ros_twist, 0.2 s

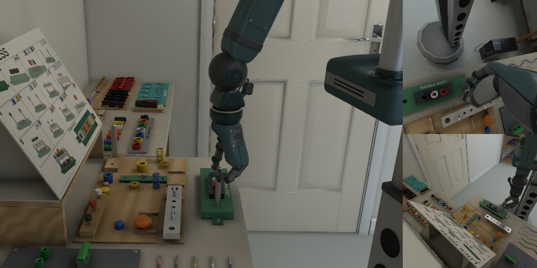R 93 453 107, 56 20 -80, -75 -28 -60, 6, tips 15 34 124, 24 59 125, 6 51 124. Base. Camera -769 759 558, 89 -27 -37, -28 -96 3

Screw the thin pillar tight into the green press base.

twist: {linear: {x: -0.001, y: 0.009, z: 0.000}, angular: {x: 0.01, y: 0.01, z: -2.07}}
gripper: {position: 0.000}
thumb: {thumb_x: 0.000, thumb_y: 0.000, thumb_z: 0.000}
index: {index_x: 0.000, index_y: 0.000, index_z: 0.000}
middle: {middle_x: 0.000, middle_y: 0.000, middle_z: 0.000}
cmd_vel: {linear: {x: 0.001, y: 0.000}, angular: {z: 0.00}}
